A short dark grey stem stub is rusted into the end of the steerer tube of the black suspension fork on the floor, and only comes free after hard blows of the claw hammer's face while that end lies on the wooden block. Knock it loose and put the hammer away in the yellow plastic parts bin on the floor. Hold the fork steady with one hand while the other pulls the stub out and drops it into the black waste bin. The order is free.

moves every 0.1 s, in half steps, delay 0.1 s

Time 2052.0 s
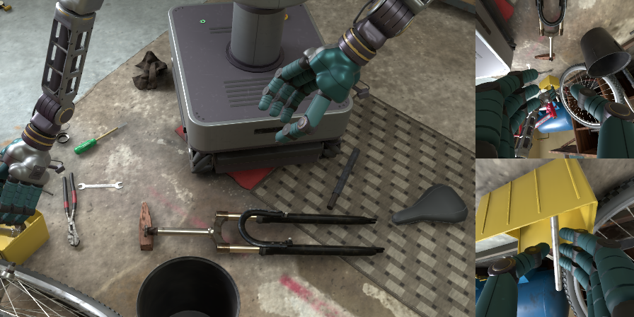C550 R354812454451570449561485422020t500474731i537522734m500522734r463523735e435651532 L543726473443581486509489401070t500550732i537452735m500452735r463453734e650562509

hold
Ri500505500
Rt500498500
hold
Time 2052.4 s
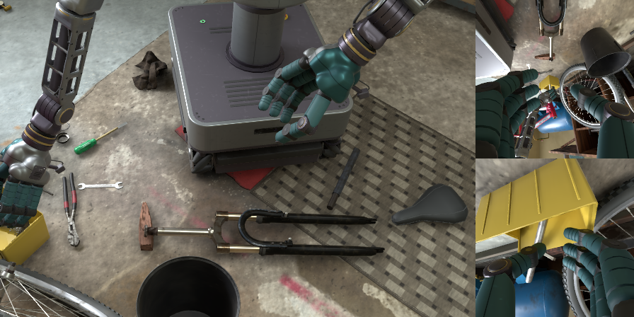C550 R354812454451570449561485422038t500466731i537532734m500532734r463532735e435651532 L543726473443581486509489401070t500550732i537452735m500452735r463453734e650562509

hold
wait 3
R502492501
hold
hold
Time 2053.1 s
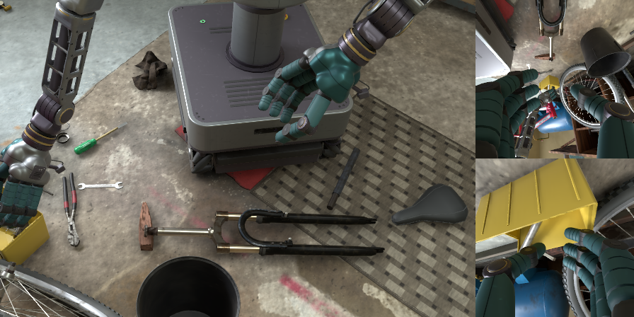C550 R354812454451570449561485422039t500465731i537533734m500532734r463533735e435651531 L543726473443581486509489401070t500550732i537452735m500452735r463453734e650562509

R503496503
hold
R505492504
R514480512
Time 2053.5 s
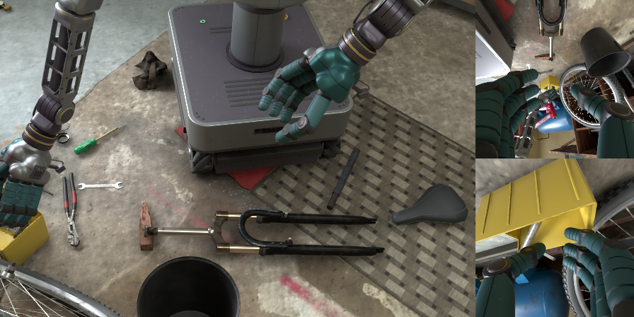C550 R354812454451570449561485422039t500465731i537533734m500532734r463533735e435651531 L543726473443581486509489401070t500550732i537452735m500452735r463453734e650562509

R524468521
R534456527
R540452534501502498500
R549446539504504495500
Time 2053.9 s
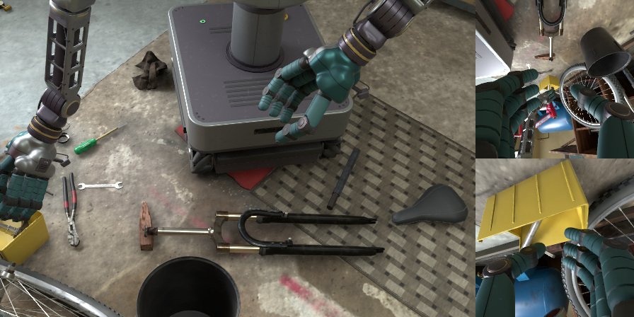C550 R359807458451570448561485422039t500465731i537533734m500532734r463533735e432640520 L543726473443581486509489401070t500550732i537452735m500452735r463453734e650562509

R558444543506506490500
R568442545510510487500
R573446549512514481500
R575452548515516478500
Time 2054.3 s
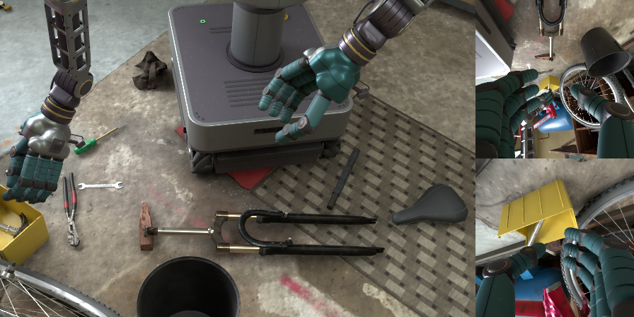C550 R371796467453574453557484419039t500465731i537533734m500532734r463533735e429621506 L543726473443581486509489401070t500550732i537452735m500452735r463453734e650562509

R573462549516518476500
R570478550517518475500
R564500554517518475500
R559522557516518472500
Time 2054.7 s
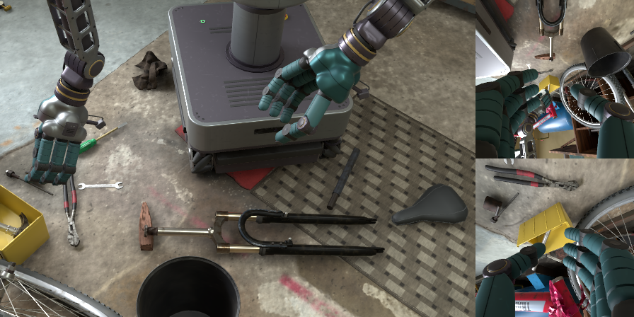C550 R386789478460585466544485412039t500465731i537533734m500532734r463533735e427605497 L543726473443581486509489401070t500550732i537452735m500452735r463453734e650562509

R555542557516518472500
R549554559516518472500e469524533
R547562560518518473500e468536541
R547562560518518471500e471542544
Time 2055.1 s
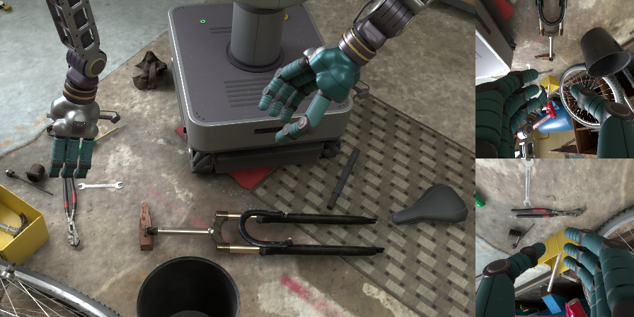C550 R397798490473594480530488405039t500465731i537533734m500532734r463533735e423605500 L543726473443581486509489401070t500550732i537452735m500452735r463453734e650562509

R546558558516518472500
R541552553512516475500
R537548547511514479500
R528538537509512482500
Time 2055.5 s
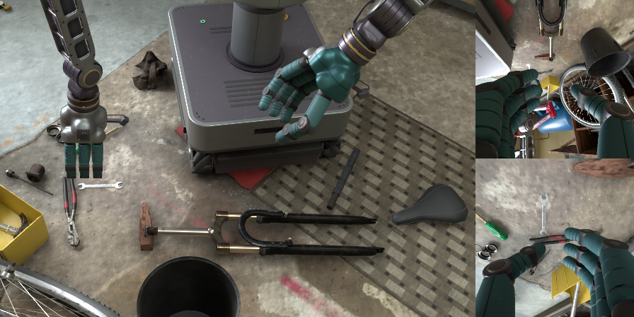C550 R407811502489599493516495401039t500465731i537533734m500532734r463533735e419613508 L543726473444581486509489401070t500550732i537452735m500452735r463453734e650562509

R523530529506510485500
R517518522505506489500
R508508512
hold
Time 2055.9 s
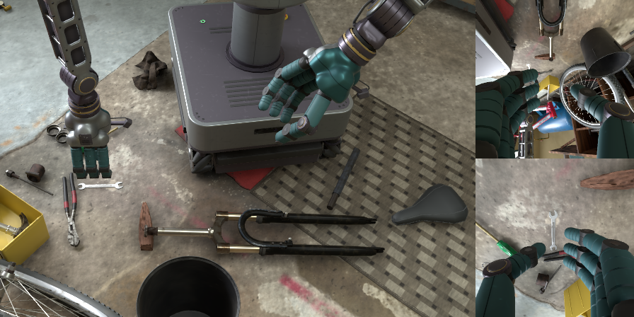C550 R413819508499600500509500400039t500465731i537533734m500532734r463533735e417620514 L543726473444581486509489401070t500550732i537452735m500452735r463453734e650562509

hold
hold
hold
hold
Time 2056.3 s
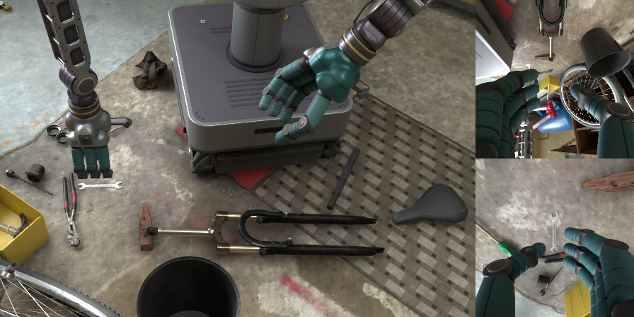C550 R413819509500600500509500400039t500465731i537533734m500532734r463533735e417621515 L543726473443581486509489401070t500550732i537452735m500452735r463453734e650562509

R500498500500502500500
hold
hold
hold
R499516502t500504500i500496500m500496500r500495500
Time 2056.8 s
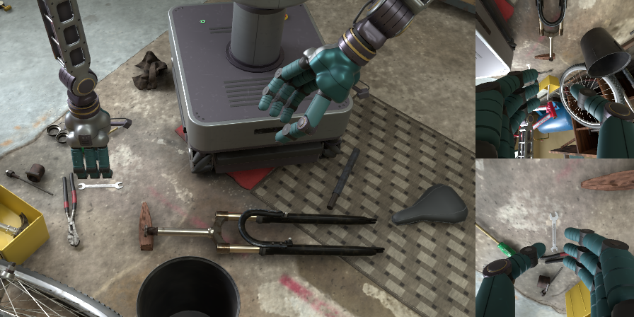C550 R413819509500600500508500400039t500465731i537533734m500532734r463533735e417621515 L543726473443581486509489401070t500550732i537452735m500452735r463453734e650562509

R497534501m500495500
R498550504i500496500r500495500
R496552500t500504500i500496500m500495500r500495500
R496554500t500504500i500496500m500496500r500496500
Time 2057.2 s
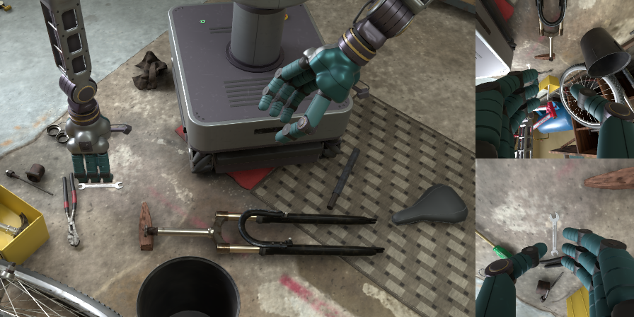C550 R412827509501600501508501400031t500469731i537529734m500528734r463528735e420628518 L543726473444581486509489401070t500550732i537452735m500452735r463453734e650562509

R496552498i500496500
R496546498t500501500i500499500m500499500
R497538501t500504499i500498499m500497499r500497499
R497528501t500499500i500501500m500499500r500499500
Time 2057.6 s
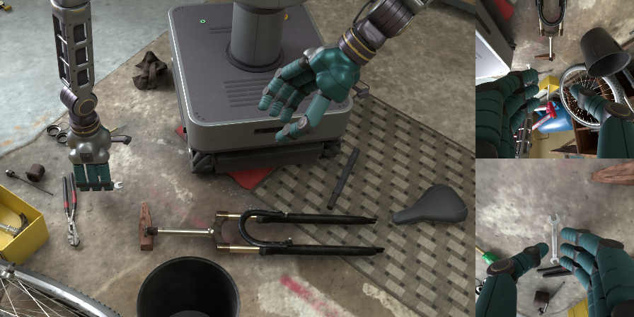C550 R412838508502600501508501400025t500472731i537525734m500525734r463524735e427641525 L543726473444581486509489401070t500550732i537452735m500452735r463453734e650562509

R499518502t500503499i500499499m500498499r500498499
R498508499t500506498i500497499m500497499r500497499
Rt500507498i500496499r500496499
hold
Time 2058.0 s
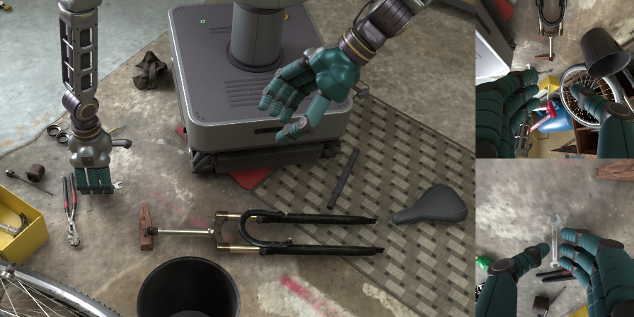C550 R411842508501600500508500400018t500475730i537524733m500522733r463522734e431647530 L543726473443581486509489401070t500550732i537452735m500452735r463453734e650562509

Rt500497502i500501501m500502501r500503501
hold
R500498500
Ri500501501
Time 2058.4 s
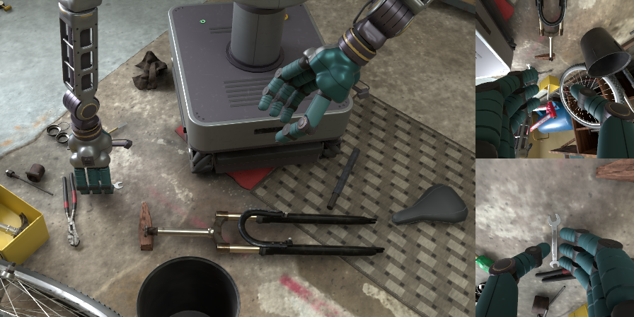C550 R411842508500600500508500400019t500475731i537523734m500523734r463523734e431647530 L543726473443581486509489401070t500550732i537452735m500452735r463453734e650562509

R501500503
R500500500
R502500501
R500500500
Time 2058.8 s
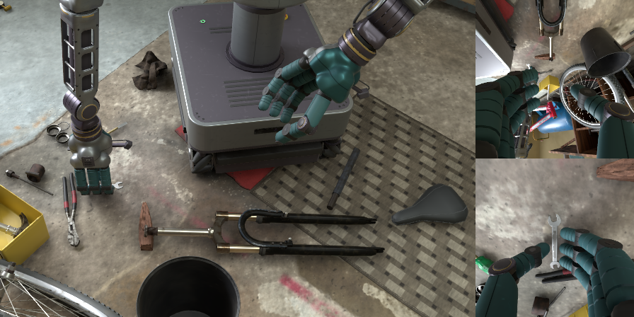C550 R411843508500600500508500400020t500474732i537524735m500523734r463524734e432648531 L543726473443581486509489401070t500550732i537452735m500452735r463453734e650562509

hold
R499500502
R500500500
hold
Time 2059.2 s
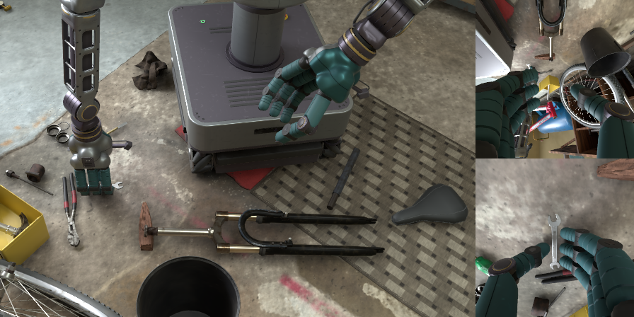C550 R411843508500600500508500400021t500474732i537524735m500523734r463524734e433649531 L543726473443581486509489401070t500550732i537452735m500452735r463453734e650562509

R500500500
R500496500
hold
hold
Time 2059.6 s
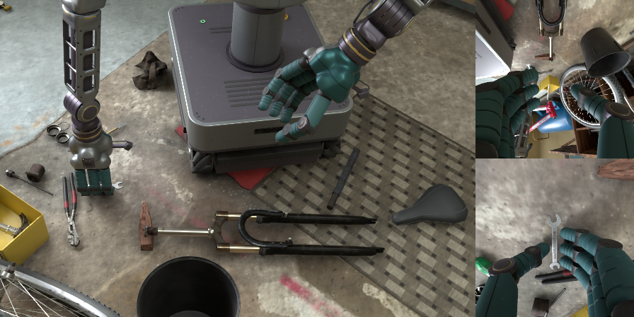C550 R411844508500600500508500400021t500474732i537524735m500523734r463524734e433650532 L543726473443581486509489401070t500550732i537452735m500452735r463453734e650562509

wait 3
R502494501500502500500t500504500i500495500m500496500r500495500
R506494500
R514492502500504500500t500504500i500495500m500496500r500495500
R521494502500506500500t500501500i500499500m500501500r500499500
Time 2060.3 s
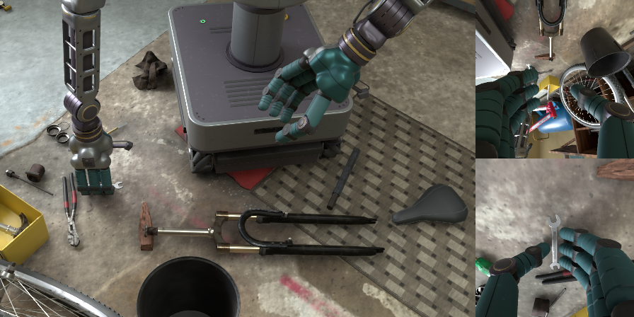C550 R412843508500600500507500400016t500476732i537521735m500521734r463521735e433649531 L543726473443581486509489401070t500550732i537452735m500452735r463453734e650562509

R525494497500508500500t500503499i500498499m500499500r500498499
R526496495500510500500t500501500i500498500m500499500r500498500
R525496491500508500500t500502500r500499500
R523498492500508500500t500506498i500496499m500497499r500497499
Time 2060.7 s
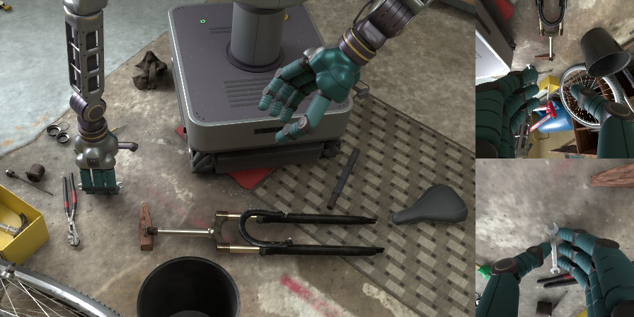C550 R416843508500600500502500400012t500479731i537518734m500519734r463518734e434648528 L543726473443581486509489401070t500550732i537452735m500452735r463453734e650562509

R521498491t500501500i500499500m500499500r500499500
R515498495500504500500t500501500i500499500
Rt500504499i500498500m500498500r500498500
Rt500499500i500501500m500501500r500501500
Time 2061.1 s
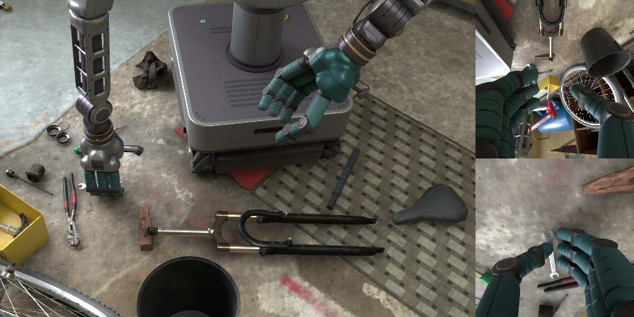C550 R420843506500600500497500400008t500481731i537516734m500518734r463517734e436648526 L543726473443581486509489401070t500550732i537452735m500452735r463453734e650562509

Rt500502500i500498500m500499500r500499500
Rt500498502i500501501r500501501
Rt500498501i500501500
Rt500498501
R503498499i500501500
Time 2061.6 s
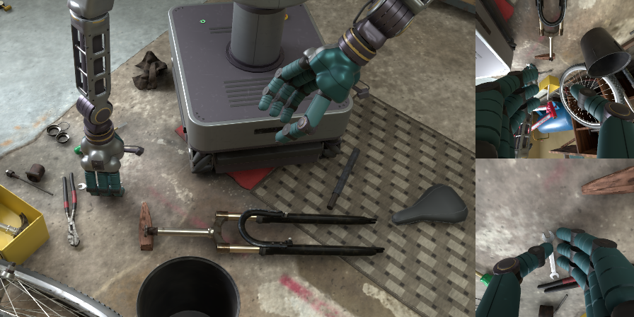C550 R420843506500600500497500400007t500482731i537516734m500517734r463517735e437648526 L543726473443581486509489401070t500550732i537452735m500452735r463453734e650562509

R503500497500502500500
R505500498t500498501
R508500497500504500500
R510498496
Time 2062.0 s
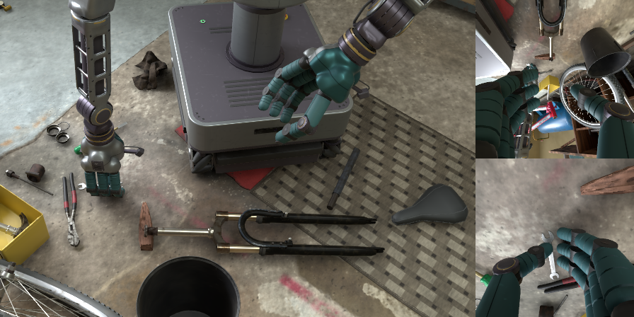C550 R421843506500600500496500400007t500481732i537517735m500517734r463517735e437648526 L543726473443581486509489401070t500550732i537452735m500452735r463453734e650562509

R514498493499506502500
R514498493499506502500
R514498493500506500500
R514498493498506499500
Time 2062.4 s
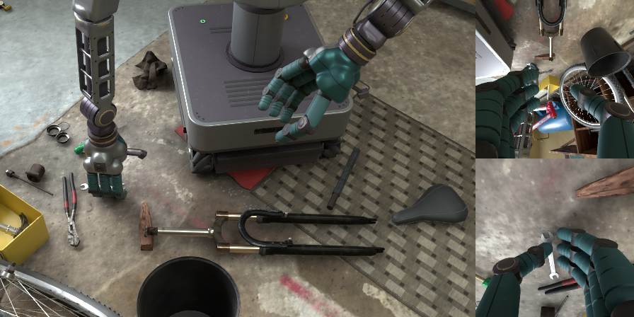C550 R423843505500600500492500400008t500481732i537517735m500517734r463517735e439648524 L543726473443581486509489401070t500550732i537452735m500452735r463453734e650562509

R515498491498508499500
R515498491500508500500
R513498490500508500500
R515498491500506500500
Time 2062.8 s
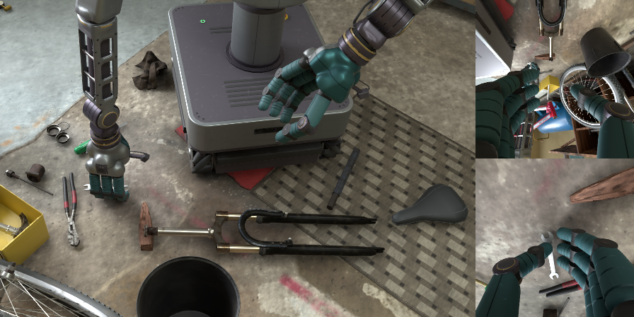C550 R426843503500600500487500401008t500480732i537517735m500517734r463517735e441648522 L543726473443581486509489401070t500550732i537452735m500452735r463453734e650562509

R511498494498506499500
hold
hold
R503498499
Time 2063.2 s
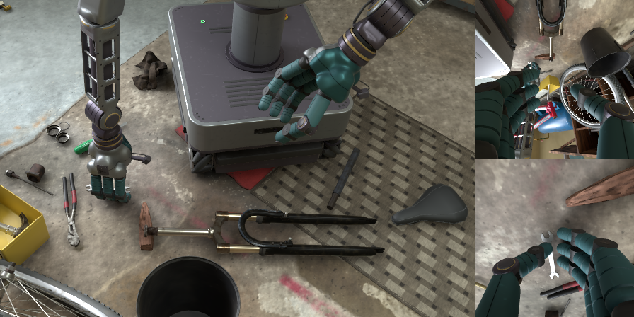C550 R427843502500600500484500401008t500480732i537517735m500517734r463517735e442648521 L543726473443581486509489401070t500550732i537452735m500452735r463453734e650562509

R505498498
R509498495
R511498494499504502500
R514498493499506502500
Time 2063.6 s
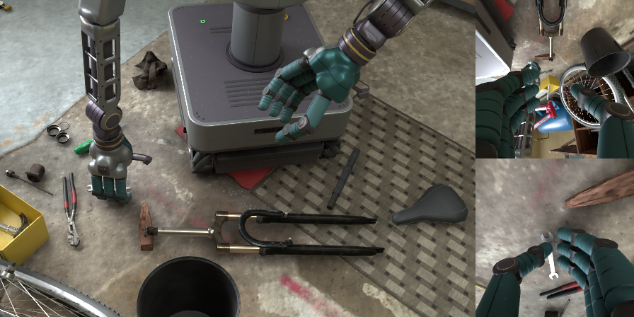C550 R428843501500600500484500401008t500480732i537517735m500517734r463517735e443648521 L543726473443581486509489401070t500550732i537452735m500452735r463453734e650562509

R514498493500506500500
R514498493500506500500
R515498491498508499500
R516498492498508499500
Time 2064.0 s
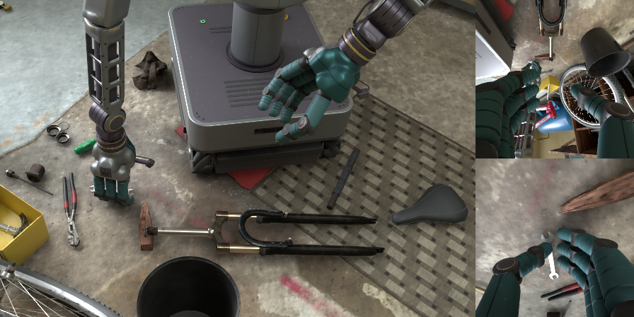C550 R430843500500600500480500402008t500480732i537517735m500517734r463517735e445648519 L543726473443581486509489401070t500550732i537452735m500452735r463453734e650562509

R514498493500508500500
R514498493500506500500
R514498493500506500500
R511498494t500500499
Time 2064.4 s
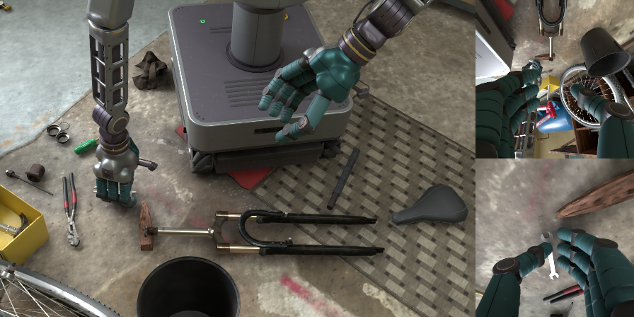C550 R433843498500600500475500403008t500480732i537517735m500517734r463517735e447648518 L543726473443581486509489401070t500550732i537452735m500452735r463453734e650562509

R509498495498504499500t500500499
R505498498t500500499
Rt500500501
hold
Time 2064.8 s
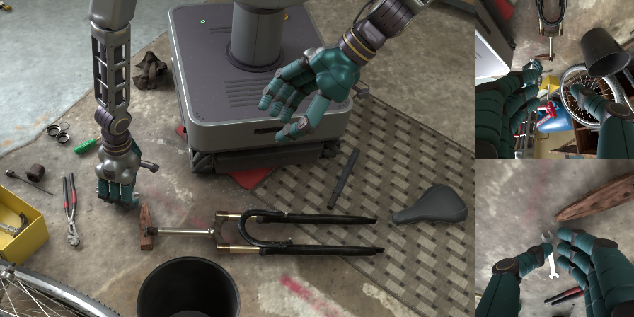C550 R435843497500600500472500404008t500481731i537517735m500517734r463517735e448648518 L543726473443581486509489401070t500550732i537452735m500452735r463453734e650562509

hold
R500494500
R500488500t500496501i500503500m500503501r500503500
R500470500t500490500i500508500m500508501r500508500
R499448502t500486500i500514500m500514501r500514500
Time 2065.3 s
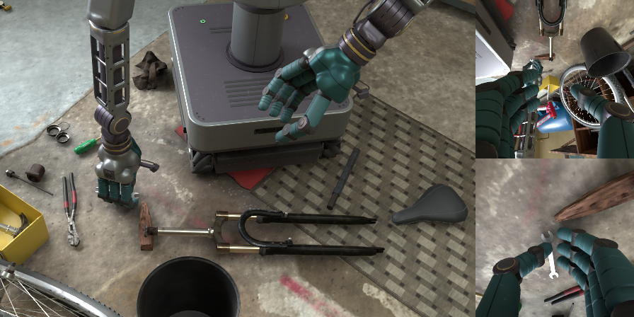C550 R435842497500600500472500404010t500479732i537518735m500518734r463518735e448647517 L543726473443581486509489401070t500550732i537452735m500452735r463453734e650562509

R495424502t500483500i500517500m500517500r500517500
R496408505t500482500i500518500m500518500r500518500
R496398505t500481500i500519500m500519500r500518500
R493396506t500481500i500518500m500518500r500518500
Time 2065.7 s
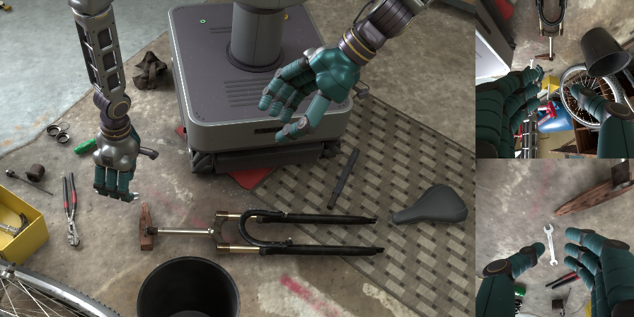C550 R434827498499600498472498404048t500461732i537537735m500537735r463537735e437632508 L543726473443581486509489401070t500550732i537452735m500452735r463453734e650562509

R493396508
R493396506
R493396506
R493396508
